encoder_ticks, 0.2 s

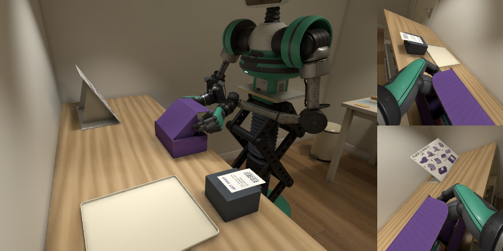R joints 10 29 -57 120 -49 -89 156, 441 -106 114, 88 25 -40, 27 -96 0, 0, tips 17 39 123, 23 54 125, 7 52 124, -10 43 56, -22 42 51. L joints -5 16 -43 120 -61 -77 146, 439 100 115, 88 -24 -40, -26 -96 -1, 1, tips 16 -37 124, 25 -55 125, 6 -51 125, -10 -43 56, -22 -42 51. Torso joints 320. Base. Camera 830 833 475, -40 -83 -39, -90 44 1
2164,2382,1399,3416,1490,1034,3827,0,17,39,123,23,54,125,7,52,124,-10,43,56,-22,42,51,1996,2235,1553,3408,1355,1175,3712,1,16,-37,124,25,-55,125,6,-51,125,-10,-43,56,-22,-42,51,320,0,0,2048

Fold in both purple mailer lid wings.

2166,2380,1397,3413,1496,1039,3822,0,15,56,116,21,42,120,6,45,121,-10,43,55,-21,42,51,1990,2238,1549,3416,1354,1175,3708,3,16,-35,124,24,-55,125,6,-52,125,-10,-43,56,-21,-42,51,320,0,0,2048
